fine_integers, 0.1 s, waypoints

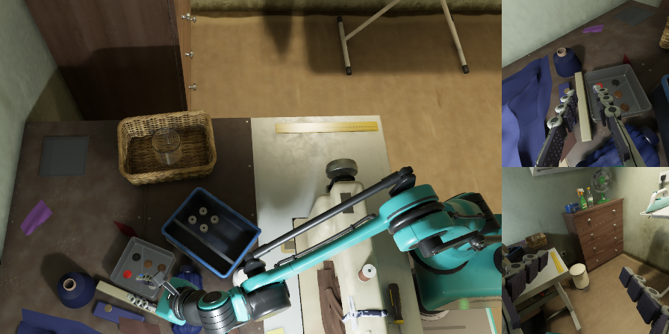R 445 -81 252, 43 88 -20, 77 -48 -42, 116. L -72 936 108, 33 69 -64, 90 -43 0, 30. Camera -305 751 1227, 43 -7 -90, -5 -100 5
44535,-8061,25230,-18133,-6325,-11194,11600,-7193,93632,10841,-21136,-13354,-9917,3003

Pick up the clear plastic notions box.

44534,-8118,25013,-18122,-6317,-11210,11600,-7194,93624,10639,-21135,-13355,-9918,3002
